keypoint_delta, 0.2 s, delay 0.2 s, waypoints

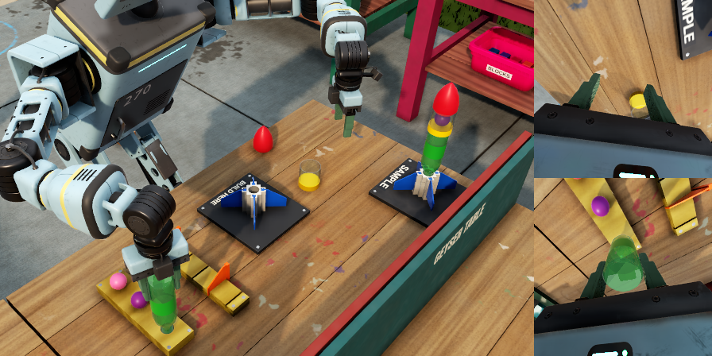R -186 946 742, 0 100 1, 88 0 48, 50. L 222 972 1319, 0 100 -1, 20 -1 -98, 70. Base. Camera 1105, 1 66 75, 100 -2 0

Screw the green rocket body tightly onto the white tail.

R521439545509500493491500504 L500499500499501500502501501 B500500500
